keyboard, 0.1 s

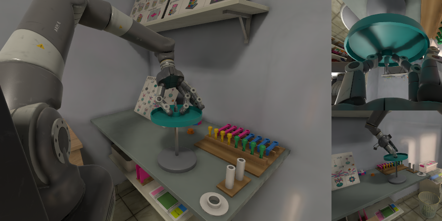R 29 216 630, 13 83 -55, 99 -4 17, 23, tips 0 -23 175, 30 110 169, 0 23 178, -30 94 176. Base. Camera 444, -1 33 94, 100 4 0

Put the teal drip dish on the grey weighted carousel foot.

> f17 x15
